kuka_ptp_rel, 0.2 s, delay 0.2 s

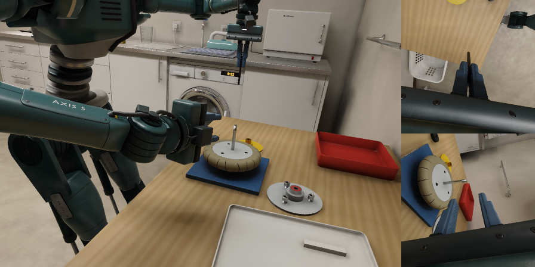R joints 13 72 -45 112 -17 29 -23, 407 -183 155, 41 89 -20, 5 20 98, 36. L joints 86 54 -80 108 -89 97 138, 439 237 235, 0 -1 -100, -99 10 0, 5. Torso joints 438. Base. Camera 463 -737 371, -14 91 -38, 98 17 6

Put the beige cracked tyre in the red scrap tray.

R: PTP_REL {A1 -0.31, A2 -5.42, A3 -1.55, A4 -5.99, A5 -2.01, A6 1.92, A7 -2.62}
L: PTP_REL {A1 0.00, A2 0.03, A3 0.01, A4 0.06, A5 0.00, A6 0.00, A7 0.03}
L: GRIP(0.0)
